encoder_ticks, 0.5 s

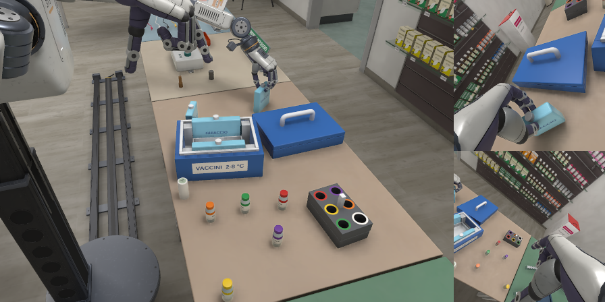R joints 65 107 -25 130 -76 83 -148, 343 -387 498, 0 0 -100, 100 0 0, 72, tips 15 -12 123, 15 105 124, 6 44 74, -10 40 67, -21 39 60. L joints 74 25 -99 45 114 -36 -38, 723 180 93, 0 0 -100, -72 70 0, 19, tips 15 -30 124, 24 -63 125, 7 -64 125, -10 -40 64, -21 -39 57. Torso joints 855. Base. Camera 295 -889 728, 20 75 -64, 96 -27 -1
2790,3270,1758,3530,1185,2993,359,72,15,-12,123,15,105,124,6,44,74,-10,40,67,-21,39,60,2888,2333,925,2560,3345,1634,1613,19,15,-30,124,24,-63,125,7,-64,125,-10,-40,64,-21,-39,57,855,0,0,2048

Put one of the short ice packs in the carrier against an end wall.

2793,3274,1754,3532,1187,2990,357,72,15,-12,123,15,106,124,6,44,74,-10,40,66,-21,39,60,2965,2374,863,2694,3277,1657,1782,4,17,-51,117,22,-51,121,5,-53,121,-9,-40,59,-21,-40,53,856,0,0,2048
